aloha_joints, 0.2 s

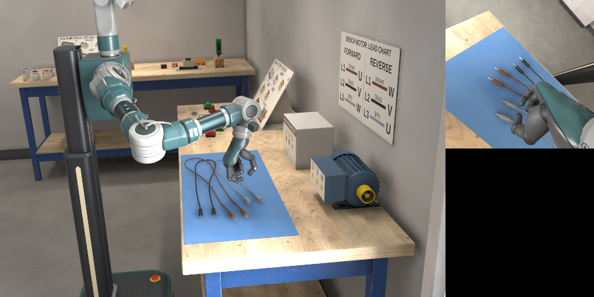R joints 46 62 -41 97 -108 110 17, 486 -376 903, 45 2 -89, -88 -14 -45, 7, tips 18 31 106, 18 63 108, 6 43 75, -10 40 66, -22 39 60. Torso joints 684. Base. Camera 300 -1788 1502, 8 94 -33, 99 -9 -4
[0.798, 1.090, -0.719, 1.691, -1.878, 1.927, 0.298, 0.07, 0.018, 0.031, 0.106, 0.018, 0.063, 0.108, 0.006, 0.043, 0.075, -0.010, 0.040, 0.066, -0.022, 0.039, 0.060, 0.684, 0.000, 0.000, 0.000]

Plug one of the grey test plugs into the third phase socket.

[0.972, 0.980, -0.956, 1.593, -1.823, 2.021, 0.345, 0.07, 0.018, 0.031, 0.106, 0.018, 0.063, 0.108, 0.006, 0.043, 0.075, -0.010, 0.041, 0.066, -0.021, 0.039, 0.060, 0.685, 0.000, 0.000, 0.000]
